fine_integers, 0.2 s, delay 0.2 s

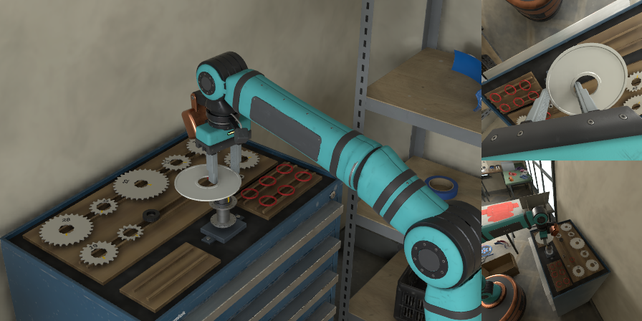R 634 -324 166, 0 1 -100, 58 81 1, 48. Camera 216 1048 1073, 23 -82 -52, -96 -26 -1
63400,-32356,16598,9588,29891,105,4810

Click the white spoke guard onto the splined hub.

61651,-38143,15258,9596,29917,19,3826
